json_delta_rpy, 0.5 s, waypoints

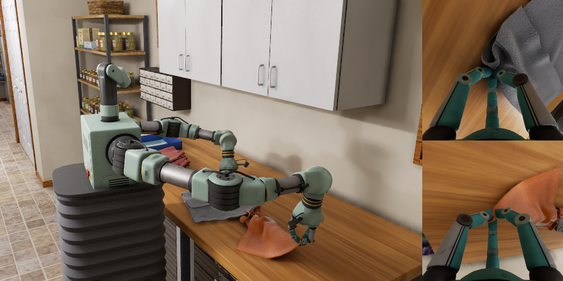R 527 -508 107, 3 24 -97, 14 96 24, 4, tips 0 -6 146, 9 7 146, -11 7 146. L 585 142 19, -8 -32 -94, -24 -91 33, 2, tips 0 9 148, 9 -6 148, -6 -5 146. Base. Camera -193 -1433 765, 38 88 -28, 92 -39 1

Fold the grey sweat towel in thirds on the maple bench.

{"right": {"position": {"x": 0.2, "y": 0.3, "z": 0.3}, "grip": 0.12, "thumb": {"thumb_x": 0.0, "thumb_y": 21.0, "thumb_z": -13.6}, "index": {"index_x": -25.9, "index_y": -17.0, "index_z": -20.5}, "middle": {"middle_x": 25.2, "middle_y": -14.3, "middle_z": -19.4}}, "left": {"position": {"x": 3.3, "y": 25.4, "z": 12.3}, "rotation": {"roll": -2.4, "pitch": 0.7, "yaw": 3.7}, "grip": 0.16, "thumb": {"thumb_x": 0.0, "thumb_y": -25.1, "thumb_z": -15.6}, "index": {"index_x": -28.4, "index_y": 16.5, "index_z": -22.6}, "middle": {"middle_x": 24.2, "middle_y": 15.6, "middle_z": -20.1}}, "base": {"forward": 0.1, "left": -0.2, "turn_left": 0.0}}
